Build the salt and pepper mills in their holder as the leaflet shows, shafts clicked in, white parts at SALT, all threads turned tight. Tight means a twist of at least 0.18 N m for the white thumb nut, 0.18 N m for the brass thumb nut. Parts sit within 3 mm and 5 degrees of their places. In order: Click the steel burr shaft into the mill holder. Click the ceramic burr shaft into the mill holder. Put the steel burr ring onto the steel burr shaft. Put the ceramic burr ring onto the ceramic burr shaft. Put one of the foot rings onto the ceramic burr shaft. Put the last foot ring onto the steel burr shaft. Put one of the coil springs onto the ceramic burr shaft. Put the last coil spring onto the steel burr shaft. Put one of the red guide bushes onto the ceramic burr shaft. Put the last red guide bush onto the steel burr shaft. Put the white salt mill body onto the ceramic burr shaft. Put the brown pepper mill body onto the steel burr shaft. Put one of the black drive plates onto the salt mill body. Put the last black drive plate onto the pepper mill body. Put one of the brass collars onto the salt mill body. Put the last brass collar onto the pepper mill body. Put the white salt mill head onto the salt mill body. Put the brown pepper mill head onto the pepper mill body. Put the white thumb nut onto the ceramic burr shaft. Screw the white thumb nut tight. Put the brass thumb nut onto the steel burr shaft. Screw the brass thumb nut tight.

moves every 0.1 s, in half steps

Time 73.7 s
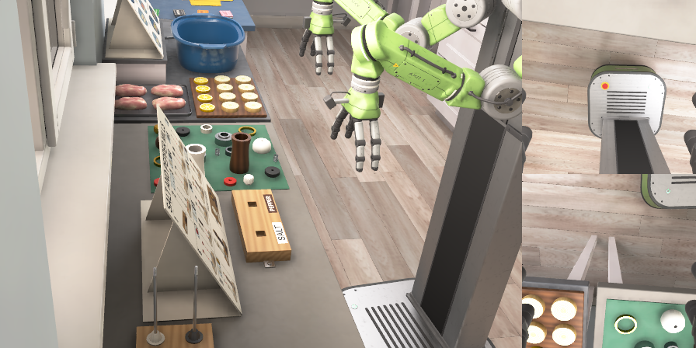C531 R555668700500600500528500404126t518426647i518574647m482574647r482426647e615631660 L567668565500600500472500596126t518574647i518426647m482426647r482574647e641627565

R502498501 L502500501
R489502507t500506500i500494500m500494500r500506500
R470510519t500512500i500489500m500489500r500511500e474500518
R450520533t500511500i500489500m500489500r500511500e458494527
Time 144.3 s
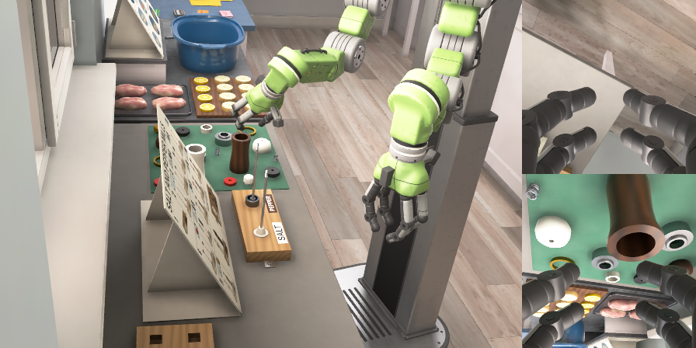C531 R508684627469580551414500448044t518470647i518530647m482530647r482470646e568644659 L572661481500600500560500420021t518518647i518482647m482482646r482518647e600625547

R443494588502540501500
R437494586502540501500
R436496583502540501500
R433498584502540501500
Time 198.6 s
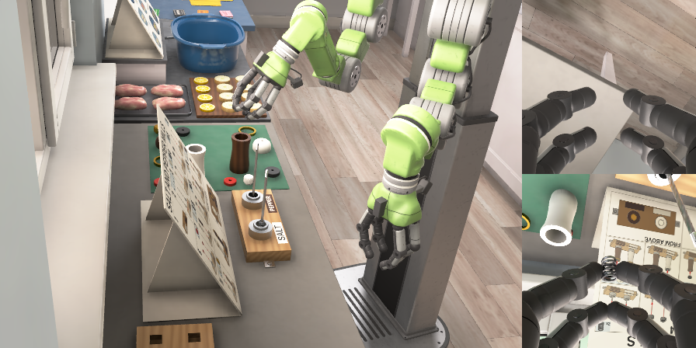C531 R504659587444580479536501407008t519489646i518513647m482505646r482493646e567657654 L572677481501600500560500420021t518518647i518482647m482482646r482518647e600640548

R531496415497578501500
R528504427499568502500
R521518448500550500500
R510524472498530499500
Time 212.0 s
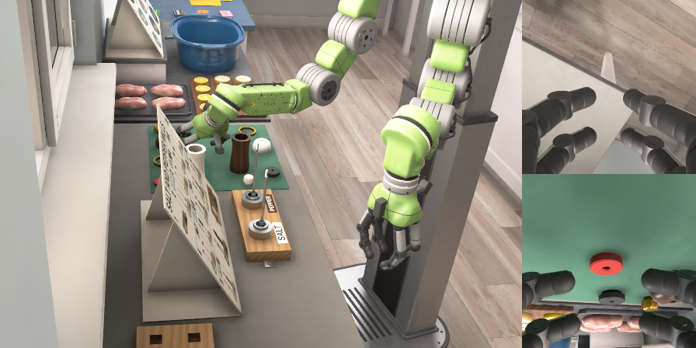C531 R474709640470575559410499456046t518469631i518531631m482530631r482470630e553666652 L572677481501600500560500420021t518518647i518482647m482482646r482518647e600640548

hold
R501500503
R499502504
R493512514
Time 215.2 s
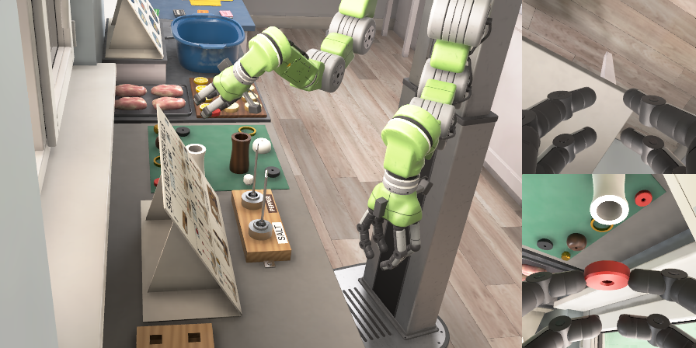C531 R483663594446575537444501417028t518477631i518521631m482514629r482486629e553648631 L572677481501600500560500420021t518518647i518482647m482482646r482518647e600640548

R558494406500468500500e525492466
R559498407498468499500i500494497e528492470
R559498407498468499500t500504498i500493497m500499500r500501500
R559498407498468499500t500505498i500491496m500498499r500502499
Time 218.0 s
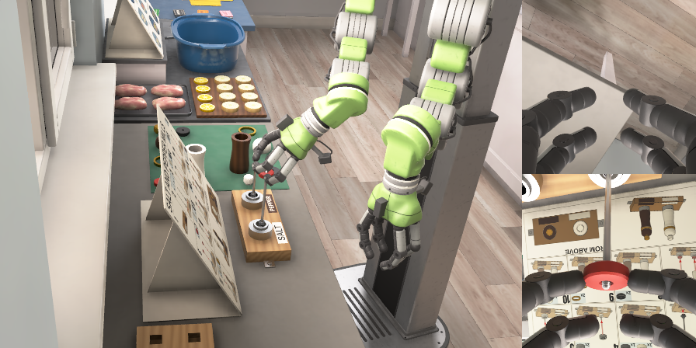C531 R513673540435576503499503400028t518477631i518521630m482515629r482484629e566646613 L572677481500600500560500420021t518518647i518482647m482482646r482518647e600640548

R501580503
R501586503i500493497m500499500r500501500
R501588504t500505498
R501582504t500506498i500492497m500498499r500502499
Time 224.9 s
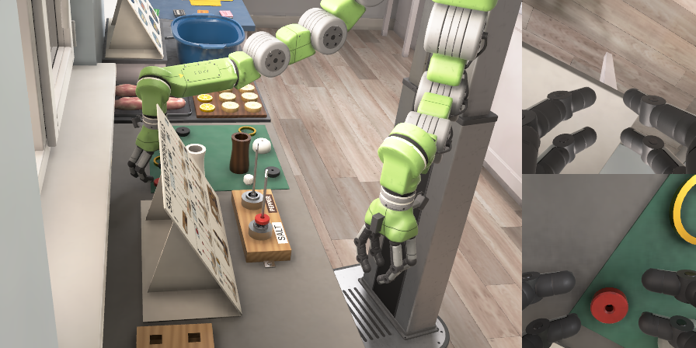C531 R449717600501600501570499572046t518469631i518531631m482530630r482470630e516642637 L572685481501600500560500420021t518518647i518482647m482482646r482518647e600648548

R501538504
R503522503
hold
Ri500499500
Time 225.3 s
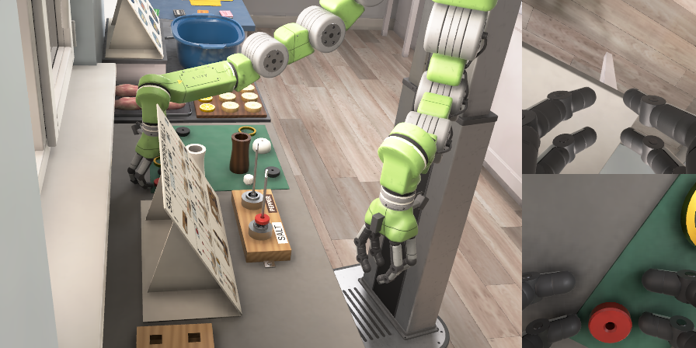C531 R449721600500600500570499572046t518469631i518531630m482530630r482470630e515642637 L572685481500600500560500420021t518518647i518482647m482482646r482518647e600648548

Rr500499501
Rt500504500i500497500m500497500r500502501
Rt500510500i500492500m500492500r500508500
Rt500512500i500488500m500488500r500512500
Rt500500499i500499500m500499500r500502500
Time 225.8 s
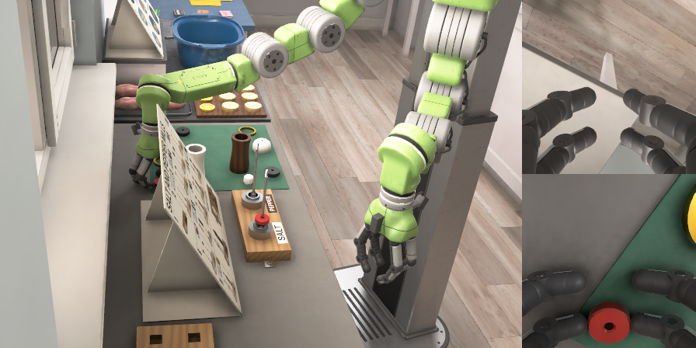C531 R449721599500600500570500572028t518479631i518523630m482523631r482477630e515642637 L572685481501600500560500420021t518518647i518482647m482482646r482518647e600648548

Rt500500499i500497499m500497499r500504499
Rt500500498i500496497m500495497r500505497
Rt500504498i500494497m500493497r500507497
Rt500505499i500493498m500492498r500508498
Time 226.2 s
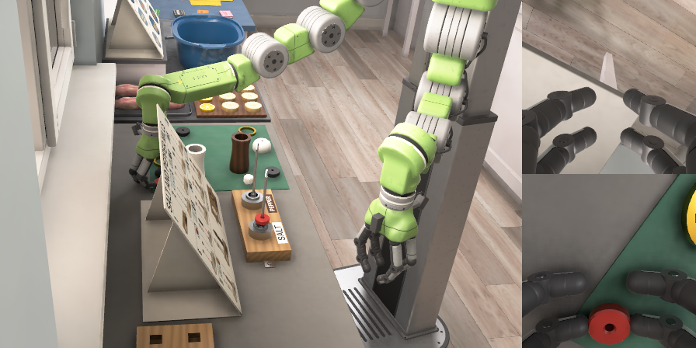C531 R449721600501600500570499572024t518479628i518519628m482522629r482477629e515642637 L572685481501600500560500420021t518518647i518482647m482482646r482518647e600648548

R501498503m500492498r500508498
hold
hold
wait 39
R501494504
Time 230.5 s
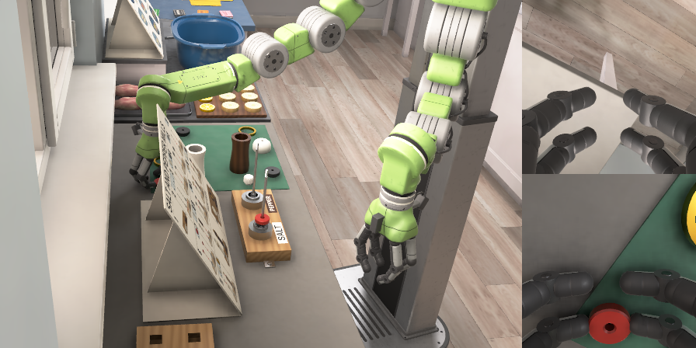C531 R449721600501600500570499572018t518482629i518515627m482522630r482478630e515642637 L572685481500600500560500420021t518518647i518482647m482482646r482518647e600648548

R499472508500504500500
R495448513499508502500
R488446528499520502500
R486460544500534500500
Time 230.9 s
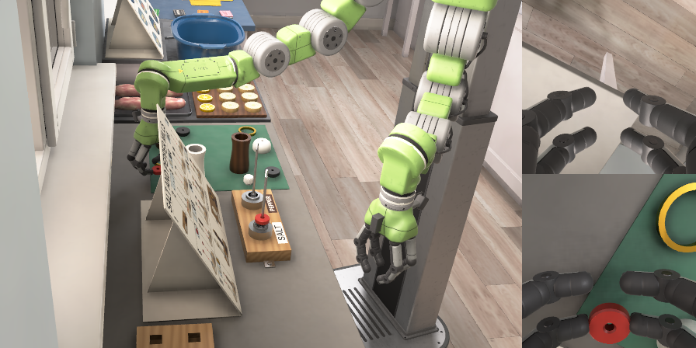C531 R447712603499600500577500564018t518482629i518515627m482522630r482478630e516642639 L572685481500600500560500420021t518518647i518482647m482482646r482518647e600648548

R490468558499554497500
R499474568501570498500
R510482567501578498500
R518488562500578500500
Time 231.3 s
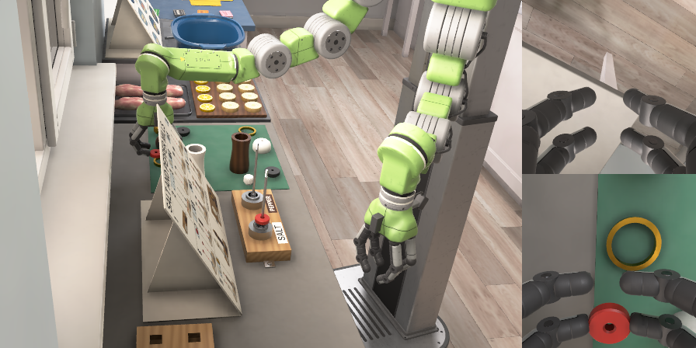C531 R448707617500600499598500519018t518482629i518515627m482522630r482478630e518646646 L572685481501600500560500420021t518518647i518482647m482482646r482518647e600648548

R523492555500576500500
R526496552501574498500
R528500546501570498500
R529502544501568498500
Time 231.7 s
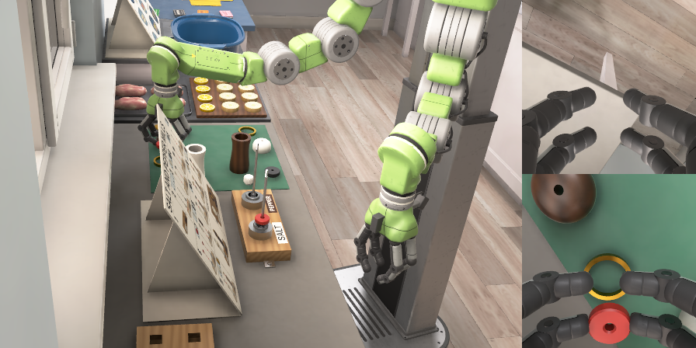C531 R452707626499600499596500472018t518482629i518515627m482522630r482478630e525653653 L572685481500600500561500420021t518518647i518482647m482482646r482518647e600648548

R533504544501570498500
R539506546501576498500
R546510544501578498500
R551516540501578498500
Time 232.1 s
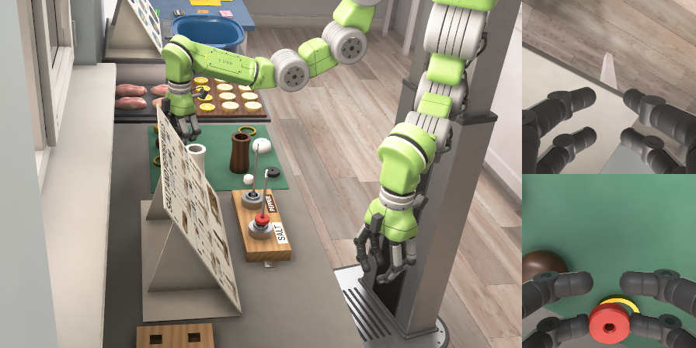C531 R460708635500600499568500426018t518482629i518515627m482522630r482478630e533660658 L572685481501600500560500420021t518518647i518482647m482482646r482518647e600648548

R558522534501576498500
R562528529501572498500
R553534519501556498500
R541540511501538498500
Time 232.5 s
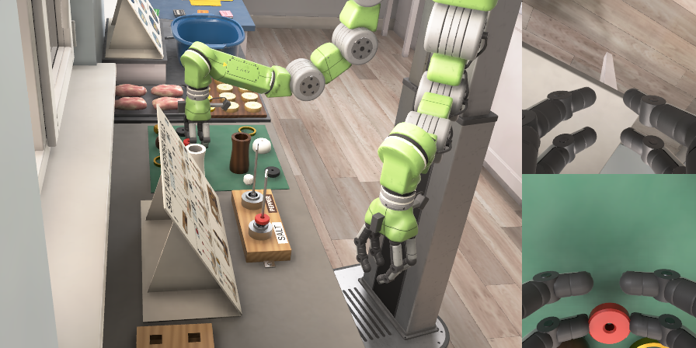C531 R473715640500600500520500402018t518482629i518515627m482522630r482478630e544667662 L572685481500600500560500420021t518518647i518482647m482482646r482518647e600648548

R524540504500520500500
R509534503
R502520501
hold
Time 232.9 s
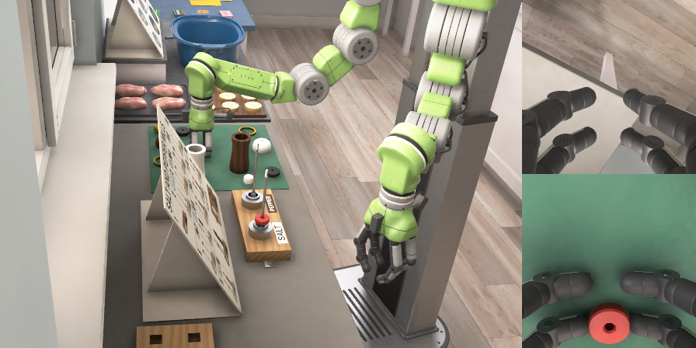C531 R475721641500600500515500401018t518482629i518515627m482522630r482478630e548671663 L572685481501600500560500420021t518518647i518482647m482482646r482518647e600648548

hold
hold
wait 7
R501500503500502500500t500499500i500502501m500495498r500505498
Rt500493501i500508502m500501499r500499499
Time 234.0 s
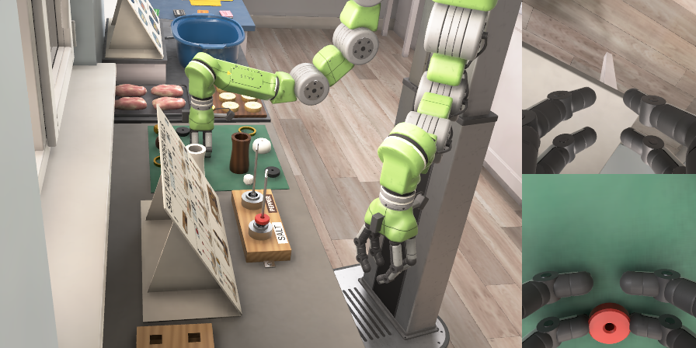C531 R475721641500600500514500401019t518482629i518516628m482522630r482478630e548671663 L572685481501600500560500420021t518518647i518482647m482482646r482518647e600648548

Rt500489503i500514503m500507501r500493501
R502498501t500489503i500513503m500508501r500492501
R502494501500502500500m500508501r500492501
R503472499500508506500t500495501m500504500r500496500
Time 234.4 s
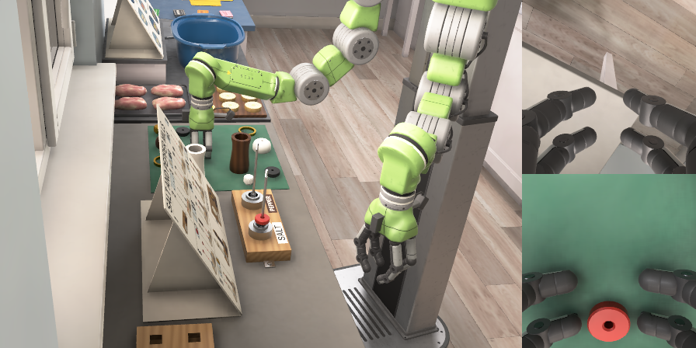C531 R475720641500600500514500401042t518471631i518529631m482529631r482471630e548671663 L572685481501600500560500420021t518518647i518482647m482482646r482518647e600648548

R503448497500518513500t500498500i500502500r500499500
R505446493499532521500t500500499
R504458489501546528500
R506466483505558534500
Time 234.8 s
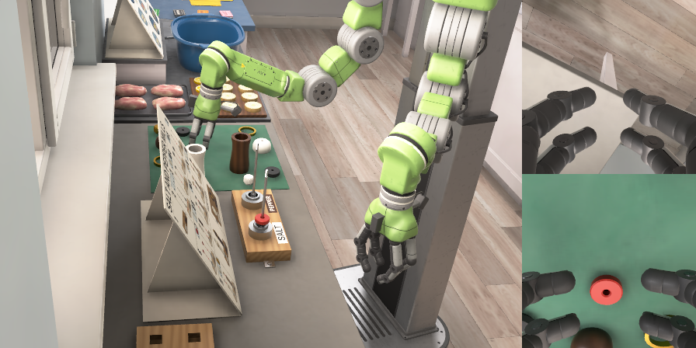C531 R475710639482598503486500401046t518469631i518531631m482531631r482469630e553672663 L572685481501600500560500420021t518518647i518482647m482482646r482518647e600648548

R505464481508564537500
R506466479514568539500
R503470480518568538500
R504476478523568536500
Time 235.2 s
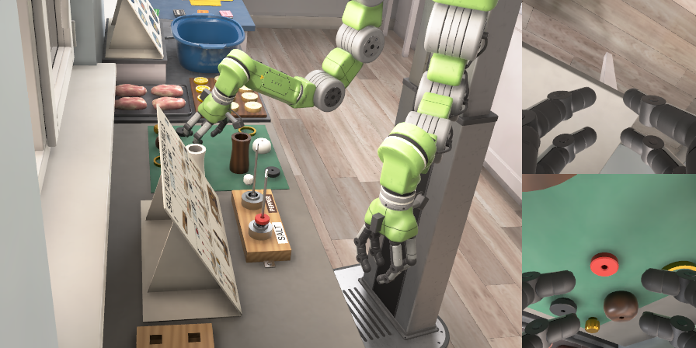C531 R475703635463589528441500420046t518469631i518531631m482531631r482469630e558674660 L572685481501600500560500420021t518518647i518482647m482482646r482518647e600648548

R501484479525564530500
R495502490523554523500
R490522505519542518500
R487540519514526509500
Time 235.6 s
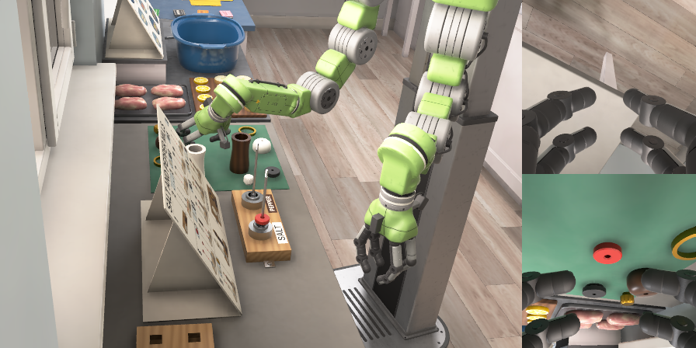C531 R474703633465577553417500444046t518469631i518531631m482531631r482469630e553671651 L572685481501600500560500420021t518518647i518482647m482482646r482518647e600648548

R487542525
R493528519500502500500
hold
hold
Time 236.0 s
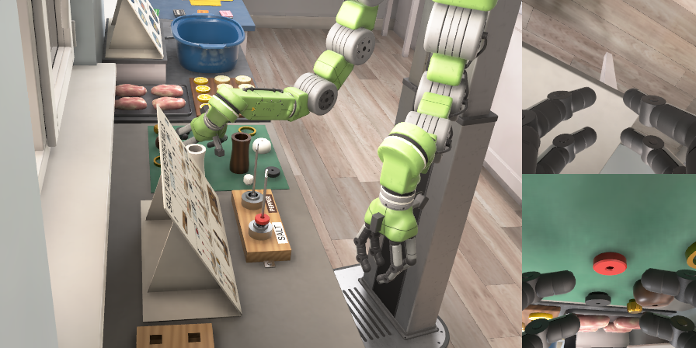C531 R472709637467575556414500449046t518469631i518531631m482531631r482469630e552673651 L572685481500600500560500420021t518518647i518482647m482482646r482518647e600648548

hold
R491510514
R483524528
R481532536
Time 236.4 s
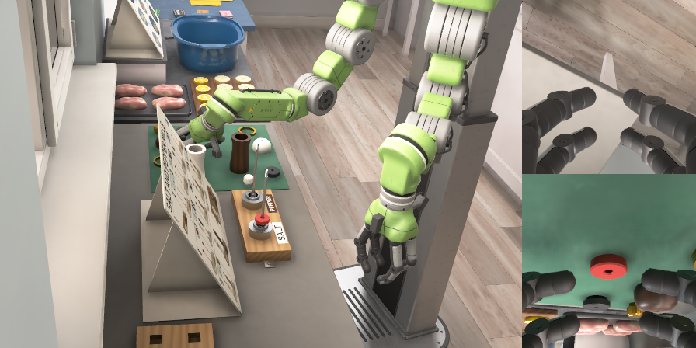C531 R470713640467575557414501449046t518469631i518531631m482531631r482469630e551673652 L572685481500600500561500420021t518518647i518482647m482482646r482518647e600648548

R481532534499500502500
R487526525
R494518517
hold
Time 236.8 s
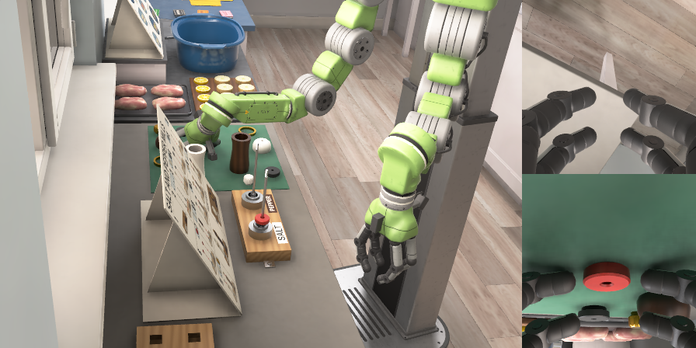C531 R467717644466575556414500449045t518470630i518530630m482531631r482469630e551675654 L572685481500600500560500420021t518518647i518482647m482482646r482518647e600648548

R500506506
hold
hold
Rt500503501i500498501m500497500r500503500
Rt500509501i500492501m500492500r500508500
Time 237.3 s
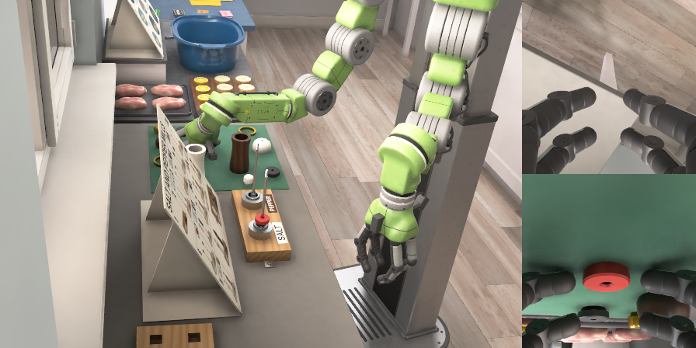C531 R467717644466576556414499448044t518470630i518530630m482530631r482471630e551675654 L572685481500600500560500420021t518518647i518482647m482482646r482518647e600648548

Rt500513501i500489501m500488500r500512500
R502506505i500489501m500489500
Rt500499499i500498499m500498499r500502499
Rt500499498i500495497m500498497r500502497
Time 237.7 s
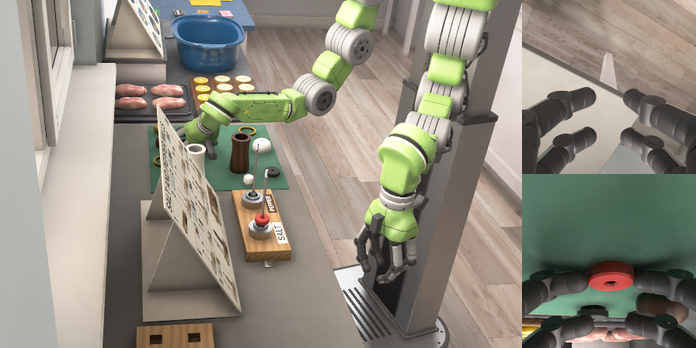C531 R467717644466575556414499449031t518478630i518525630m482520630r482480630e551675654 L572685481500600500560500420021t518518647i518482647m482482646r482518647e600648548

R504504506t500500498i500493496m500497497r500503497
R505480504
R506448500501498498500t500505500i500492499m500494499r500506499
R512420491500496500500t500507498i500492499m500495499r500505499
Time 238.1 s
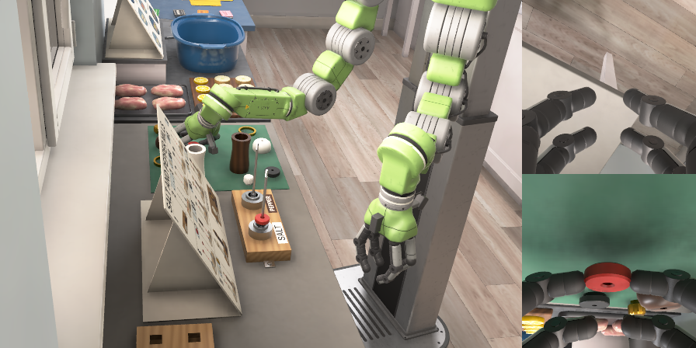C531 R468710644466576556415500448028t518478630i518522629m482515628r482484627e551674654 L572685481501600500560500420021t518518647i518482647m482482646r482518647e600648548

R519406483500492500500r500505500
R527402472502488501500t500507498i500490498m500497500
R536408460502486501500i500490497r500502500
R546416451501482498500i500490496
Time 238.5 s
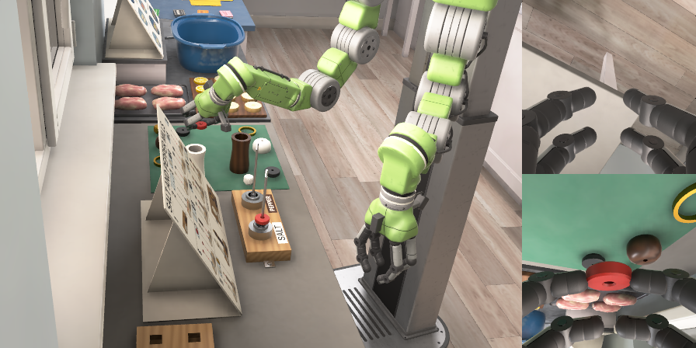C531 R474691637460575552420499440028t518479631i518522631m482512627r482488627e553671652 L572685481501600500561500420021t518518647i518482647m482482646r482518647e600648548

R552426444501480498500
R557436438500476500500t500506497i500491496
R561442433500474500500i500492497m500501501r500499501
R563448431501474498500t500505498i500493497m500502501r500498501
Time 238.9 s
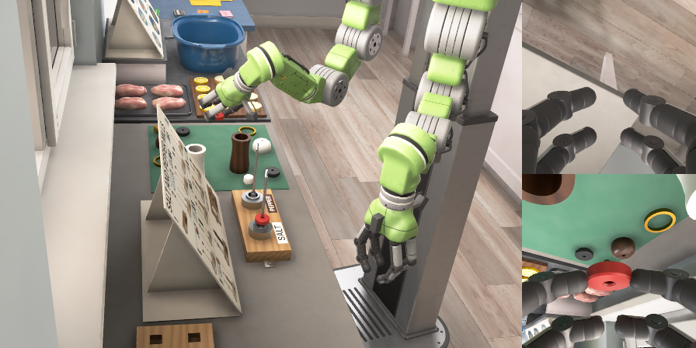C531 R484679625452575545431499428027t518479631i518522631m482512628r482488627e558665650 L572685481501600500560500420021t518518647i518482647m482482646r482518647e600648548

R564450430501474498500t500504498
R563454427500472500500i500494498m500502501r500498501
R560456424500472500500m500502501r500498501
R555460420501472498500
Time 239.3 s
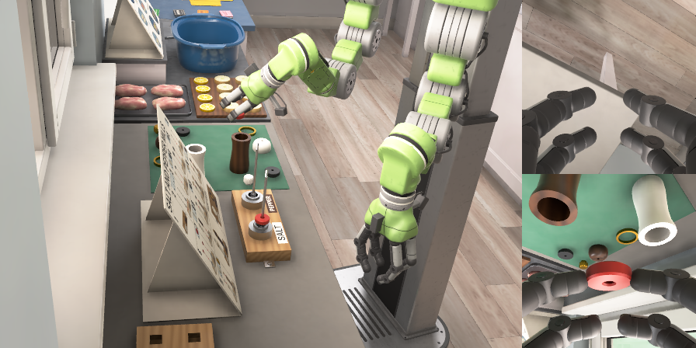C531 R497668606443575534448500414028t518479631i518522631m482514629r482486629e563659647 L572685481501600500560500420021t518518647i518482647m482482646r482518647e600648548

R552464415501470498500m500501500
R545470410500470500500i500493497
R538476407498470499500t500505497i500492496m500499499r500501499
R527484414498472499500i500491496m500498499r500502499
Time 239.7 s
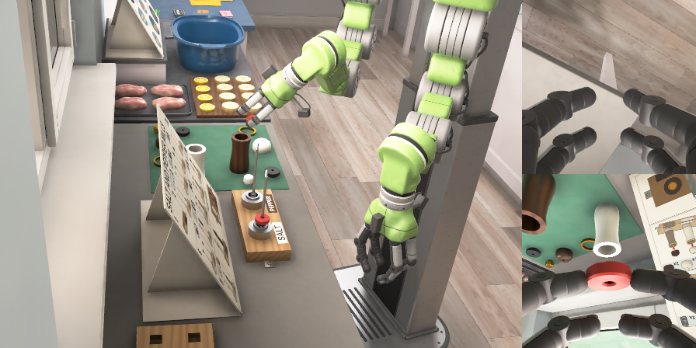C531 R506662587438575522468500405028t518479631i518522631m482514628r482486628e565654638 L572685481501600500560500420021t518518647i518482647m482482646r482518647e600648548

R518490426498476499500t500506498m500497499r500503499
R510496442498482499500t500507497i500490496m500497499r500503499
R507502458498486499500
R505516468498488499500t500506497
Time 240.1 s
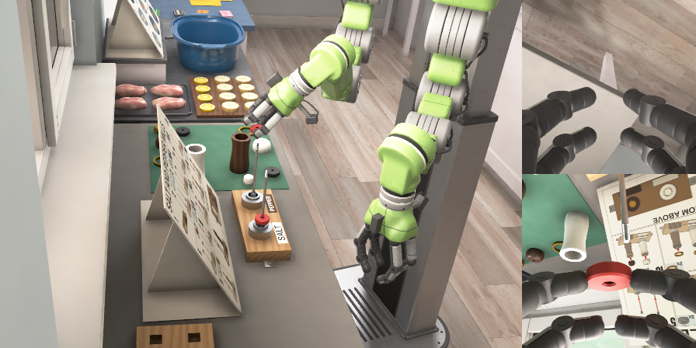C531 R508662574436575514479501402028t518479631i518522631m482511628r482489628e565654630 L572685481501600500560500420021t518518647i518482647m482482646r482518647e600648548

R503524474497490501500t500505498i500492497m500502501r500498501
R503518486t500503499i500495498m500505502r500495502
R501506496
hold
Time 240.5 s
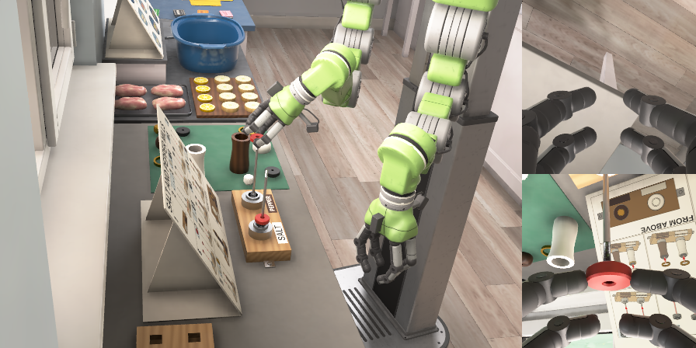C531 R508666571435575511483500402028t518478631i518522631m482515629r482485629e565657629 L572685481501600500560500420021t518518647i518482647m482482646r482518647e600648548

Re503460516
hold
Re503460516
hold
R502498505
Re505460517
Re502458518
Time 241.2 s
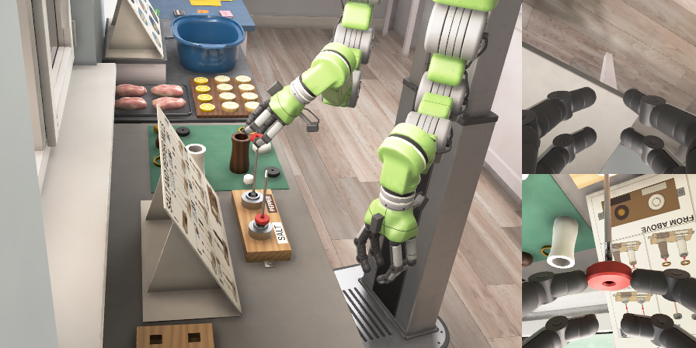C531 R508666571435575511483499402028t518478631i518522631m482516629r482484629e565657629 L572685481501600500560500420021t518518647i518482647m482482646r482518647e600648548

Re503458516
Re503458516
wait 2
R501506503
R503516503
R503522503
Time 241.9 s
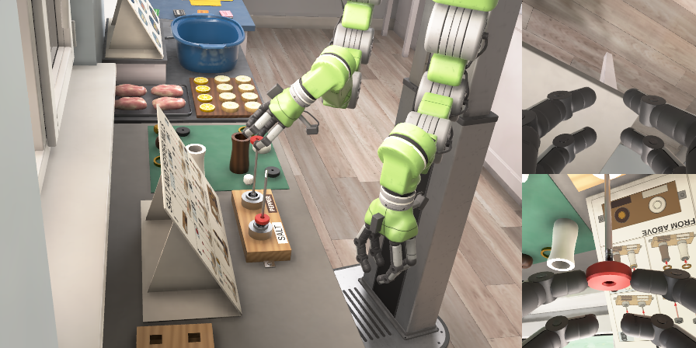C531 R508667571435575511483500402028t518478631i518522631m482516629r482484629e566658630 L572685481501600500560500420021t518518647i518482647m482482646r482518647e600648548

R501528503
R501544503
R501564503
R501580503
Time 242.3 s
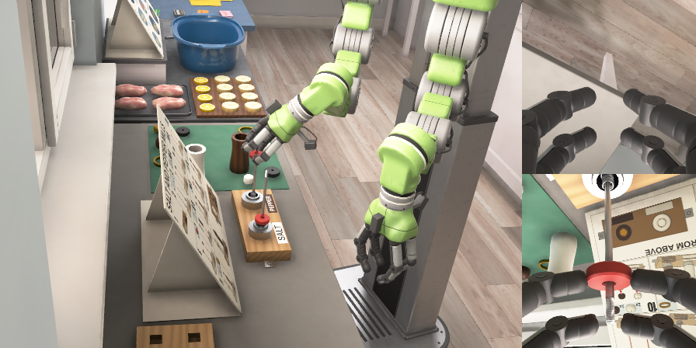C531 R508679571435575511482500402028t518478631i518522631m482516629r482484629e566663632 L572685481500600500560500420021t518518647i518482647m482482646r482518647e600648548

R501588503500500500500
R501586503t500504498i500494498m500499500r500501500
R501580503t500505498i500493497m500498499r500502499
R501562503i500492497m500497499r500503499
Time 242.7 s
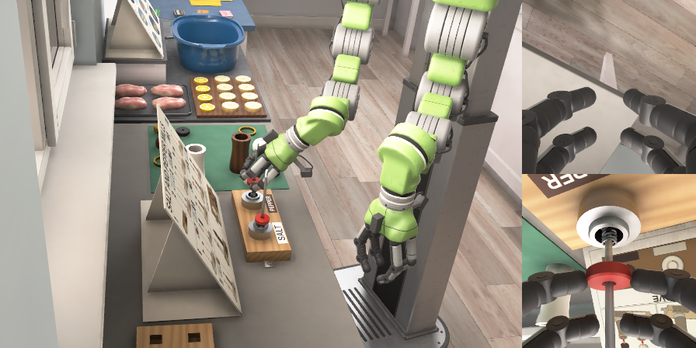C531 R508695571435575512482500402028t518478631i518522631m482516629r482484629e567670636 L572685481501600500560500420021t518518647i518482647m482482646r482518647e600648548

R501542503t500506497i500491496m500497498r500503498
R501520503i500492497m500498499r500502499
Rt500503498i500494498m500502501r500498501
hold
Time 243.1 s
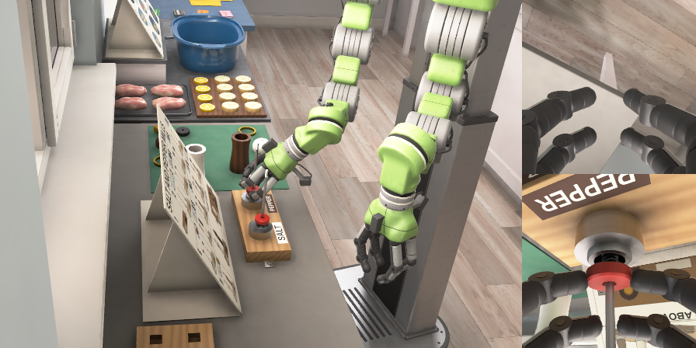C531 R508701571435575512482500402028t518478631i518522631m482514628r482486628e567671637 L572685481501600500560500420021t518518647i518482647m482482646r482518647e600648548

Rt500503499
Rt500503499i500496498m500501500r500499500
Rt500501500i500498500m500499500r500501500
Rt500499500i500501500m500499499r500501499
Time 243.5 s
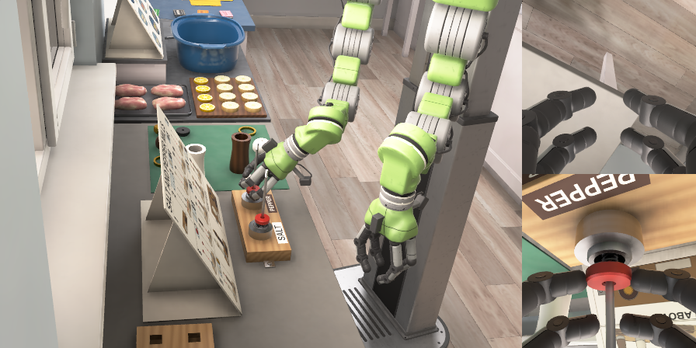C531 R508701571435575511482500402029t518478631i518523631m482515629r482485629e567671637 L572685481501600500560500420021t518518647i518482647m482482646r482518647e600648548

Ri500501500m500500499r500500499
Rt500498500i500502500m500502500r500498500
Rt500497499i500502499m500503500r500497500
Rt500494500i500506500m500508501r500492501
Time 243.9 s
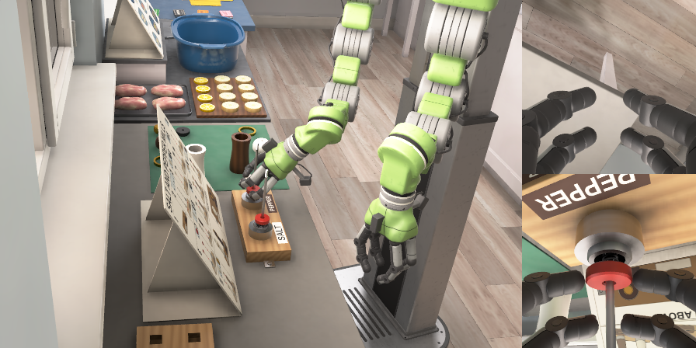C531 R508701571435575511482500402034t518475631i518525631m482517629r482483629e567671637 L572685481501600500560500420021t518518647i518482647m482482646r482518647e600648548

Rt500491500i500510503m500515501r500485501
Rt500493501i500508502m500514502r500486502
Ri500503499
hold
